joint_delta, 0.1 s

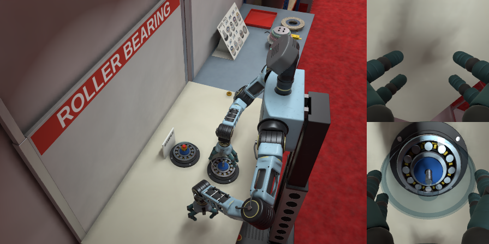R joints 32 11 -77 106 34 -101 -88, 277 39 105, 0 0 -100, -99 16 0, 112, tips 19 -68 130, 19 69 129, -19 69 129, -19 -68 130. L joints -7 79 -30 117 60 -64 58, 318 367 83, 0 0 -100, -93 -37 0, 59, tips 19 38 120, 19 -38 120, -19 -38 120, -19 38 120. Torso joints 883. Base. Camera 146 1085 1499, 21 -66 -72, -97 -25 -5

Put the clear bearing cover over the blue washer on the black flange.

R498499497496498504500494t500511504i500481505m500483505r500519505 L500500500500500500500501t500500500i500500500m500500500r500500500 B500500500
